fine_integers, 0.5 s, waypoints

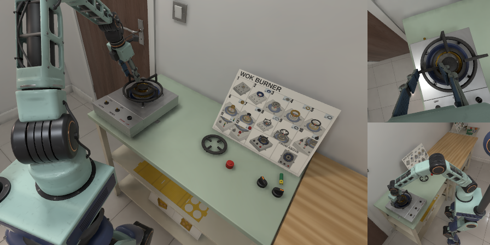R 625 127 159, 28 -11 -95, -34 -94 0, 62. Base. Camera -206 -373 739, 71 18 -68, 32 -95 7
62496,12714,15913,30044,-5305,4599,6213,0,0,0

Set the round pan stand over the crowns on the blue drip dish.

62465,12663,14925,29854,-5235,4622,5273,-9,-5,-2
